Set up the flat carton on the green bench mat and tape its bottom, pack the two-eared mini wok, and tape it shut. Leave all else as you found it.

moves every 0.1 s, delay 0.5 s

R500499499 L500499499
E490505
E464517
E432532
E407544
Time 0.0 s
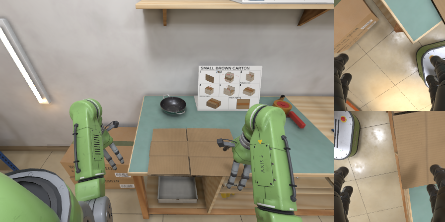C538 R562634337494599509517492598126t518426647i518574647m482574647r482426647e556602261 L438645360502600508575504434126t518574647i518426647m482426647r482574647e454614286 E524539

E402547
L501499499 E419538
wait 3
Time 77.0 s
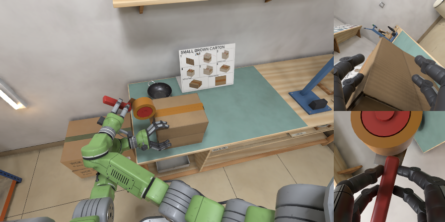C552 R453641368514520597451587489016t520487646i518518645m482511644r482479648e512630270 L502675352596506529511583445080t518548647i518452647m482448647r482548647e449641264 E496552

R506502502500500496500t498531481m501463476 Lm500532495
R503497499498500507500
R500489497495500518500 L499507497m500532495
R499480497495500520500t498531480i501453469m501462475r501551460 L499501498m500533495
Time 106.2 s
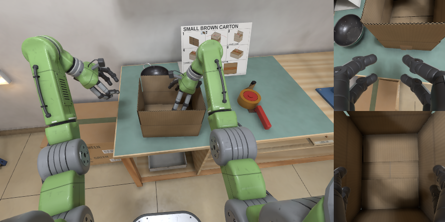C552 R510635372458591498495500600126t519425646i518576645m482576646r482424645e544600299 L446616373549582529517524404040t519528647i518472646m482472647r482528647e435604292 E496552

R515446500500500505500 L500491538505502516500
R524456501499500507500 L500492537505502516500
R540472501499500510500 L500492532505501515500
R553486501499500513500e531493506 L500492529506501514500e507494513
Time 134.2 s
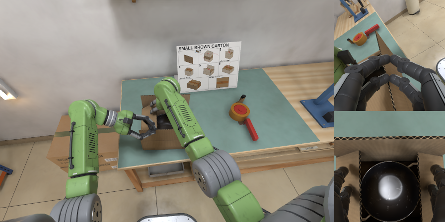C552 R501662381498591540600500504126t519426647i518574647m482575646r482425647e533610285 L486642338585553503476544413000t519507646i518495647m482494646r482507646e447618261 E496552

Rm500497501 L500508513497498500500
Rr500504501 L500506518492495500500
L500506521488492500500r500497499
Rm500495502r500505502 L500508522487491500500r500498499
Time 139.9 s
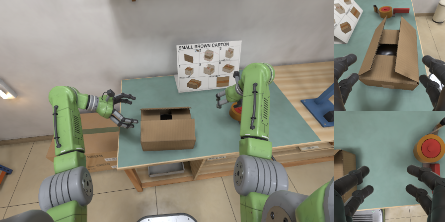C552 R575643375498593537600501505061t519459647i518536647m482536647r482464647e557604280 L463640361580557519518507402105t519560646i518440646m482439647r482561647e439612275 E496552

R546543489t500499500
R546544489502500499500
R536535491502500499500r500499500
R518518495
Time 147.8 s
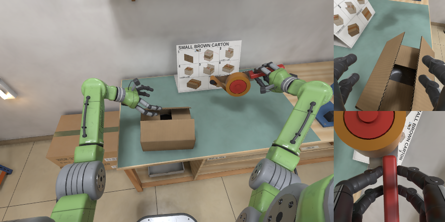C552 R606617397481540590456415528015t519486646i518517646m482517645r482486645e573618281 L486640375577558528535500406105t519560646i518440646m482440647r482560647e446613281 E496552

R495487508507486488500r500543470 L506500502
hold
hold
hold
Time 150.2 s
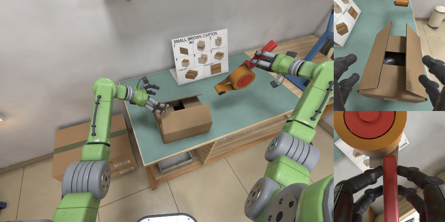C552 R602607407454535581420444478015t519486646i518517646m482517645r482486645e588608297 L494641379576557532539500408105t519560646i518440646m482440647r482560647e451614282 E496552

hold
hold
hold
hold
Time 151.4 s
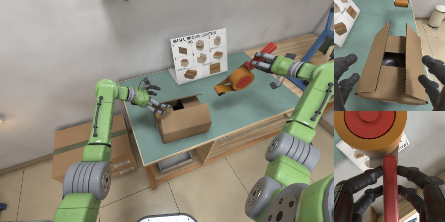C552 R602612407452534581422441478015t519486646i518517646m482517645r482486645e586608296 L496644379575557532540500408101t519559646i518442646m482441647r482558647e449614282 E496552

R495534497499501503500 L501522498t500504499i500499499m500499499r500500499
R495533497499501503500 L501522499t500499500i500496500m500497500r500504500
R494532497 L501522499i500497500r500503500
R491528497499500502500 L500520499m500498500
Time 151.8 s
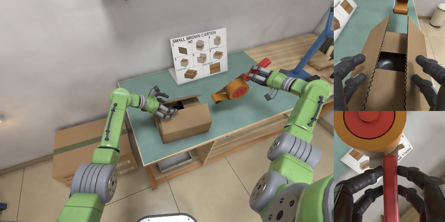C552 R605630407447531579430432479015t519486646i518517646m482517645r482486645e589610297 L504655380575558534541500409072t519546647i518458647m482455648r482543647e452618281 E496552

R488524496499500502500 L499519498r500504500
R485519495499500504500 L499516497
R484515494498500508500 L499515497
R483507495496500514500 L499512497r500504500
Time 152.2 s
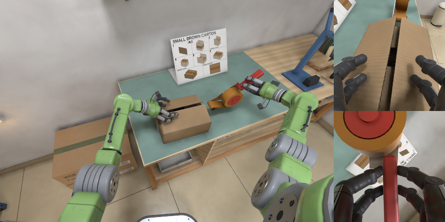C552 R603645407446530579432429480015t519486646i518517646m482517645r482486645e589613298 L505663380575557534541500409078t519549647i518455647m482453647r482545646e453620282 E496552

R484501495494500518500 Lm500496501r500504501
R487500496495500514500m500454467r500541472
Rm500451466r500538475 Lm500495501
R492501499
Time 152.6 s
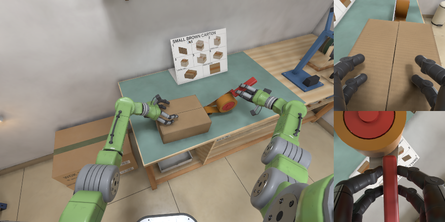C552 R598655406445528578435427481015t519486646i518517646m482517645r482486645e588617298 L505667381575557534541500409080t519549647i518452647m482454646r482547646e453622283 E496552

Rm500450465r500536476 Lm500494500
R493499499
R492491498498499504500 Lm500493500r500504501
R490482497499499503500
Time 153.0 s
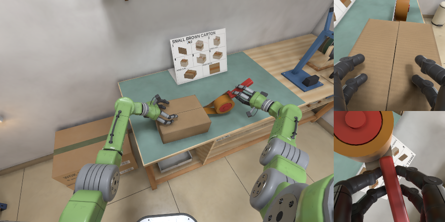C552 R594656405441523578447417484015t516484645i518515646m482521647r482490644e586618298 L504667381575557535542500409080t519549647i518452647m482454646r482548646e452622283 E496552

R489476497500500502500t503535480r499536477 Lm500492500
R489475497499500502500 Lr500505501
R490475498499500502500 Lm500491500
R491474498500499501500i499457467m499450464r499535478
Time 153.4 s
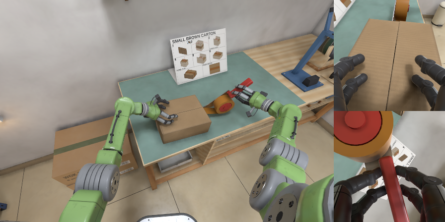C552 R594655405441524578446417484015t516484645i518515646m482521647r482490644e586618298 L504667381575557534542500409080t519549647i518452647m482454646r482548646e452622283 E496552

R494474499503499490500
R496472500506499480500 Lm500490501
R492474498505500482500i499457467m499450463r499537477
R488477496503500491500i499456467m499453466r499541473e490499493 Lm500490500e501504499
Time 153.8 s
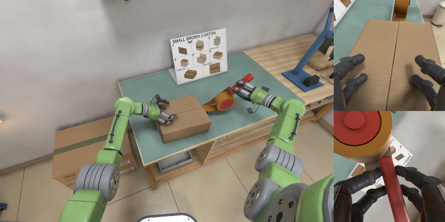C552 R592646404443526578442421483015t516483646i518514646m482521647r482490644e582620294 L505667381575557534541500409080t519549647i518452647m482454646r482547646e452622284 E496552

R485481496501500496500i499457468m499454467r499542472 Lm500489500
R484481496501500497500
R483488495501500497500 Lr500506501
R482494494502499497500
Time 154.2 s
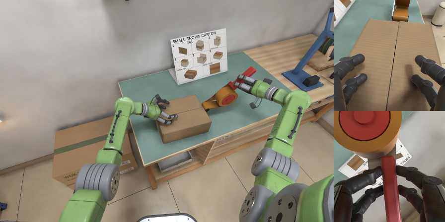C552 R591636404449533579426437478015t518484645i518515646m482517645r482486646e579621292 L505667381575556534541500409080t519549647i518452647m482454647r482547647e452622284 E496552

R480498495502499497500 Lm500492499
R482499495502500495500 Lr500506500
R486506496504500487500 Lm500493499
R490511497506500479500 Lm500494499
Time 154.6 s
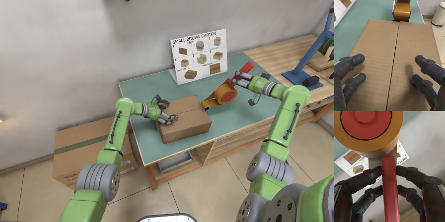C552 R585630402452535580421443478015t519484645i518515646m482517645r482486646e575622289 L505668381575556534541500409080t519549647i518452647m482451647r482548647e453623284 E496552

R485508495505500482500i499456468m499455468r499543471 Lm500495499
R477503492503499488500i499456469m499459470r499547468
R472501491502499491500i499457471m499462473r499549466 Lm500497500
R470501492502500492500i499457472m499463474r499550466 Lm500498500r500507500
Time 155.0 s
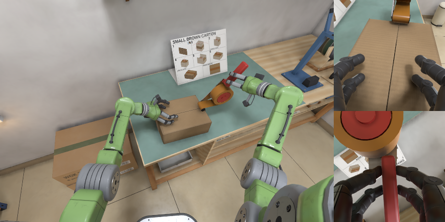C552 R578629400455536581417450476015t519484645i518515646m482517645r482486646e570625285 L505668381575556534541500409080t519548647i518452647m482449647r482548647e453623284 E496552

R469502492502500492500
R469502491502499491500 Lm500499500r500507500
R469502491502499491500 Lm500499500
R470502491502500492500 Lm500500501r500507500
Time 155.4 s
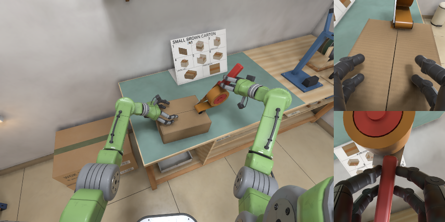C551 R572630399462539584409469473015t520484646i518515643m482512643r482481648e565629281 L505668382575556534541500409080t519548647i518452647m482448646r482547647e453623285 E496552

R481504494501500494500 Lm500501501
R492506498
R499507500t499534479i499458473m499463475r499550465 Lm500502500
hold
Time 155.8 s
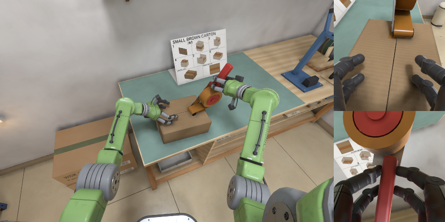C551 R560628395465540585407476473015t520485646i518516643m482512643r482481648e559631276 L505668382575556534541500409080t519548647i518452647m482449646r482548647e453623285 E496552

R498507499501500496500 L500510496m500502500
R488504497501500494500 L500503496m500503500
R476502494501500492500 L500495495500501501500
R471501492502500492500 L497490486502502500500
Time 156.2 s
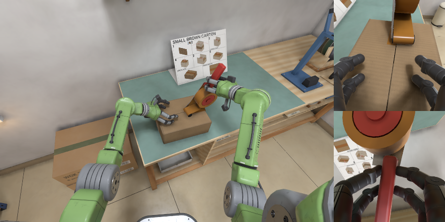C551 R553626393466541585406480473015t520485646i518515643m482512643r482481648e555632272 L505668382575556535542500409080t519548647i518452647m482449647r482548646e453623284 E496552

R472501491503500492500i500458474r500550464 L494486476506502498500r500501500
R474502491502499492500 L494491466510504497500r500496500
R474502491502500492500 L497496462514506497500r500494500
R475502492502500492500 L499503462519508496500
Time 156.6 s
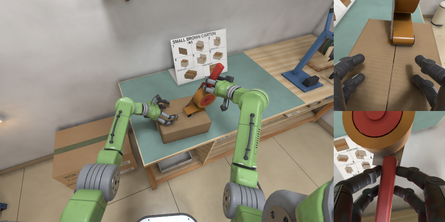C552 R550626392467541585406482472015t520485646i518515643m482512643r482481648e554632271 L505668381575557534541500409080t519548647i518452647m482450646r482550647e453623284 E496552

R474502493502500492500t499535479i500459475m500463476r500550463 L502508463523509495500
R474502493502500492500 L503511464524510495500
R473503492502500492500r500551462 L503511466524509495500
R471504491502500491500 L502511476523508495500
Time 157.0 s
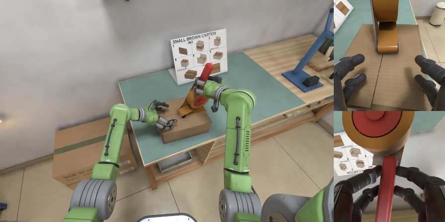C552 R539624389470542586405490472015t520484646i518515643m482512643r482481648e551632267 L504664371577552536538508408080t519548647i518452647m482452646r482552647e452625273 E496552

R469505491502500490500 L502512486521507497500
R468506491502500489500 L501511496519507498500
R468508491502499489500 L501512500518506499500
R468509491502499490500i500459476r500551461 L501512502518505499500
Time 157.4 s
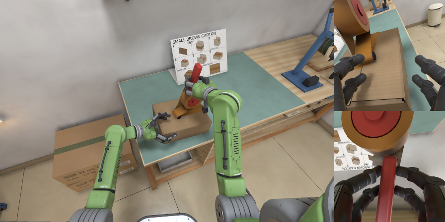C552 R529622387474542587404498472015t519484646i518515643m482513644r482482647e548633265 L504666356585536540527535410080t519548647i518452647m482452646r482548647e451633256 E496552

R468511491501500490500 L501513501518505499500
R467512490501500490500 L501512501517505499500
R468513491501500490500 L500512501515505500500
R471515493501500491500i500458472m500458471r500547465 L500511502510503500500
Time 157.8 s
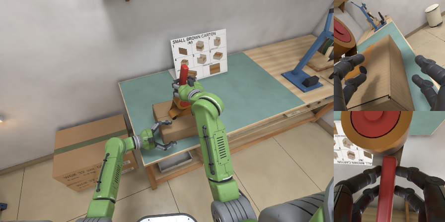C552 R516621383479541589404510473015t519484646i518515643m482513644r482482647e546633263 L505671351590520539521559422080t519548647i518452647m482452646r482548647e450638252 E496552

R473516494500500492500 L500510502505502500500
R474517494500500492500m500456470r500545467 L501510501
R475517494500500493500 L501509500
R475517494500500494500 L501509500
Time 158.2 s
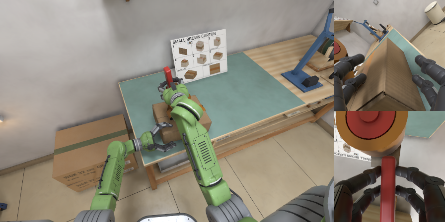C551 R503620380484539591406523473015t518484646i518515644m482515645r482485646e543633263 L506675352593509536517576438080t519548647i518452647m482452646r482548647e450640257 E496552

R475517494500499495500m500455469r500543469 L500508500
R473517494501499495500 L500508500m500502500
R470516493501499495500t501534479i500456469m500453467r500541471 L500507500
R467516492501500495500 L500506501m500506501
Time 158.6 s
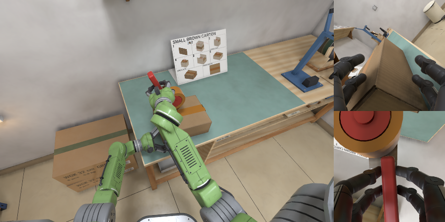C551 R492621376489538592410535474015t518484646i518515644m482517645r482486646e539633264 L506679352594507535515581443080t519548647i518452647m482452646r482548647e450641261 E496552

R465516491501500495500r500539472 Lm500509501
R463515491501500494500 Lm500511501
R464515491501499494500 Lm500512501
R465511491502499492500 Lm500514501
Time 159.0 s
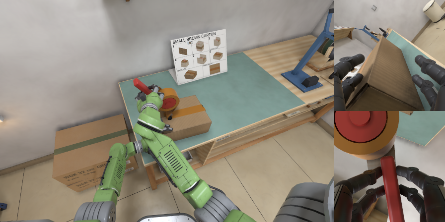C551 R482625374493537593414545476015t517485646i518516645m482520646r482489645e535633265 L506682352594506534515582444081t519549647i518452647m482446646r482548647e450642263 E496552

R467507491503500489500 Lm500515501
R467504491504500487500 Lm500516501
R470505491504500486500t501533481i500455467m500451464 Lm500517501
R475522493505500486500m499454467r499543470 Lm500518501
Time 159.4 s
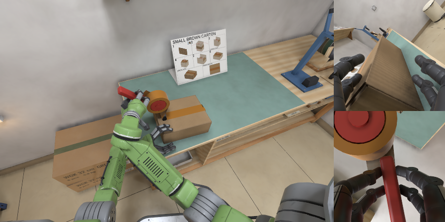C551 R468629370498534594421557477015t517484645i518515645m482520646r482489645e528633267 L506682352594506535515582445080t519548647i518452647m482445646r482548647e450642263 E496552

R484541495504499488500
R503534500503499491500 Lm500519500
R520510505502500492500 Lm500520500
R520496505504500486500
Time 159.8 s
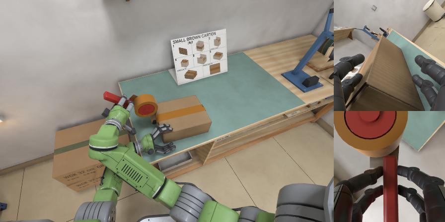C552 R454631366504530595433572480015t518486645i518517645m482517645r482486646e518630268 L506682352594506535515582445080t519548647i518452647m482446646r482548647e450642262 E496552

R512497503506500479500 Lm500521499
R507503502505500484500i500455469m500460472r500548466 Lm500522499
R510510502502500493500m500462474 Lm500523499
R513515503500500498500 Lm500524499
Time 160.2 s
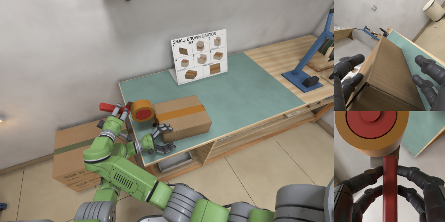C552 R451643365508524597445582484015t519486645i518517645m482517645r482486646e514631268 L507682352594506535515582445080t519548647i518452647m482447647r482548647e450642262 E496552

R516514504500500500500 Lm500524498
R523504506498501507500 Lm500525498
R529493508496501512500
R523491506497500508500 Lm500526497
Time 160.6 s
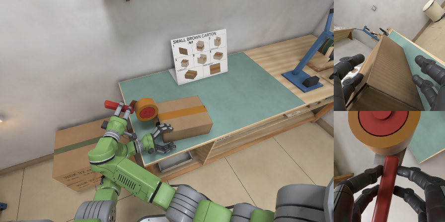C552 R454643366510518598458590488016t520486646i518518644m482512643r482480648e515632267 L507681352594506534515582445081t519549647i518452647m482448647r482548647e450641263 E496552

Lm500526497
Rt498531481r500550464 Lm500527497
hold
R504500500501500496500 Lm500527497
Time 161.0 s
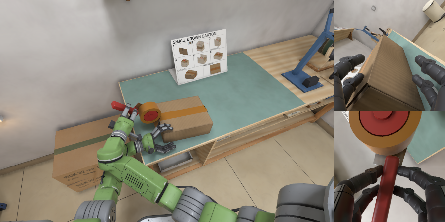C552 R460646367508524597445582484016t520487646i518518644m482512643r482481648e520634267 L507681352594506534515582445081t519549647i518452647m482448647r482548647e450641263 E496552

R502493496498500507500 L500506496497499500500m500528496
R500484493495500518500 L500505497
R499475492494500521500t499532480r500550463 L499499498m500528496
R499471494495499517500 L498492498m500528496
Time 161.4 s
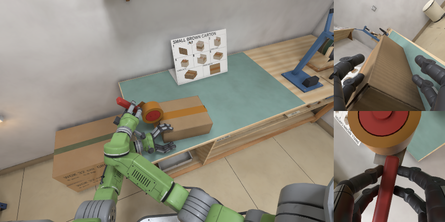C552 R463644368506527596439577482016t520487646i518518644m482512643r482481648e524635266 L507681353594506534515582445081t519549647i518452647m482449647r482548647e450641263 E496552

R502468498496500513500 L496485499
R506464500497500511500 L493481497m500519497
R515461504497500510500 L483485489m500510499
R524459507497500511500 L473491480m500497502
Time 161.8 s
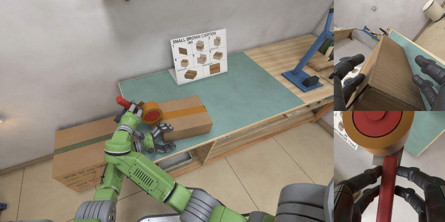C552 R462641366500532595426563479015t519486646i518516644m482513644r482482647e525634265 L506681353594506534515582445081t519549647i518452647m482451646r482548647e450641263 E496552

R529459509497500512500 L469495475m500481504
R531461509497500512500 L470496476m500479503
R538468511496501512500 L474497481m500483501
R545477513496501513500 L481498487m500491500
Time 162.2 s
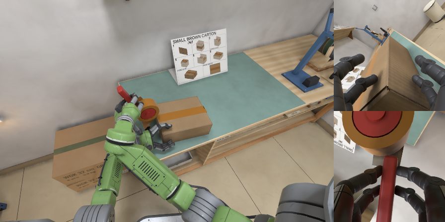C552 R464628365493538592415546475015t519486646i518516644m482513644r482483647e527632264 L504674352594507535515581443081t519549647i518452647m482475643r482548647e450641259 E496552

R552487515496500513500 L488499493
R557492516497500513500 L492499496
R560495516497501514500 L494499498
R560495516496501514500 L495499498
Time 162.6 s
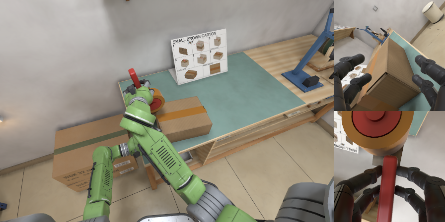C552 R475612370486540590408529473015t519486646i518516644m482513644r482483647e530629267 L491673343593507535515581443081t519549647i518452647m482459647r482548647e449641251 E496552

R559495516496500514500 L494499498
R559495516496500514500 L493499498
R559496516496501514500 L494499498
R559495516496501514500t499533479i501455469m501460474 L494499497
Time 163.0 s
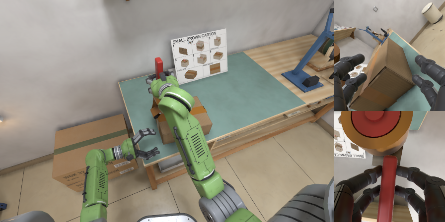C552 R497608376478542588404508472015t519485646i518516644m482514644r482483647e538628267 L486672340593507535515581443081t519549647i518452647m482453647r482548647e448641249 E496552

R559495516496501514500 L494499497
R555495515497500513500 L495499498
R536496509498500509500 L497499499
Rt499534479i501456470m501460474r501548464
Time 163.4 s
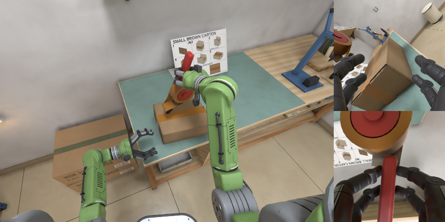C552 R521606383469542585405487472015t519485646i518516644m482514644r482483647e546627268 L483672340594507535515581443081t519549647i518452647m482453647r482548647e448641250 E496552

hold
hold
hold
hold
